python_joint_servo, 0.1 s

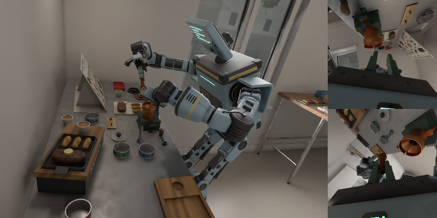R joints 109 35 -64 91 -65 68 -95, 543 -45 282, 3 80 -59, -50 -50 -70, 15. L joints 108 48 -75 95 -53 63 -78, 532 112 216, -1 -81 -59, 88 -28 37, 27. Torso joints 428. Base. Camera 858 1019 637, -37 -83 -43, -93 33 16
right.servo_j([1.898, 0.615, -1.112, 1.585, -1.135, 1.184, -1.663])
right.gripper.move(0.015)
left.servo_j([1.889, 0.831, -1.315, 1.651, -0.933, 1.091, -1.369])
left.gripper.move(0.027)
torso.move(0.428)
base.move(0.000, 0.000, 0.000)

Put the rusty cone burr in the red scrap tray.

right.servo_j([1.765, 0.645, -1.019, 1.556, -1.021, 1.083, -1.714])
right.gripper.move(0.000)
left.servo_j([1.763, 0.773, -1.185, 1.572, -0.801, 1.016, -1.587])
